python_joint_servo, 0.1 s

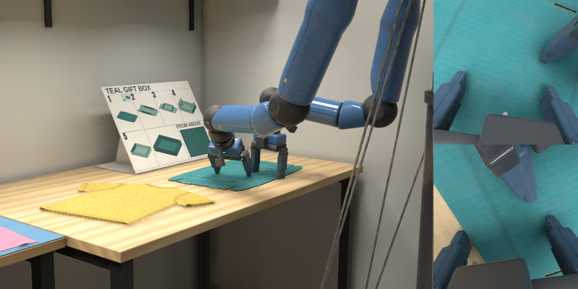R joints -7 1 98 -1 -97 -70, 449 -173 15, 5 -1 -100, 97 -23 5, 94. L joints -24 21 64 34 -66 -66, 539 -116 21, 10 -61 -79, -99 -16 0, 93. Torso joints 699. Base. Camera -401 1498 414, 52 -84 -17, -85 -53 0
right.servo_j([-0.124, 0.018, 1.717, -0.019, -1.691, -1.213])
right.gripper.move(0.094)
left.servo_j([-0.421, 0.373, 1.112, 0.598, -1.151, -1.145])
left.gripper.move(0.093)
torso.move(0.699)
base.move(0.000, 0.000, 0.000)

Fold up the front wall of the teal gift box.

right.servo_j([-0.122, 0.025, 1.719, -0.023, -1.686, -1.211])
left.servo_j([-0.429, 0.375, 1.080, 0.594, -1.137, -1.154])
left.gripper.move(0.094)
